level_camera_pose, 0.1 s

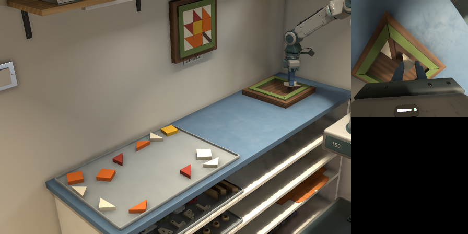R 525 835 2026, 0 100 -1, -2 -1 -100, 30. Base. Camera 918, -2 44 90, 100 5 0
R631709756500600499498499400030 B500500500

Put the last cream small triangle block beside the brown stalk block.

R631709756500600499498499400026 B461500502
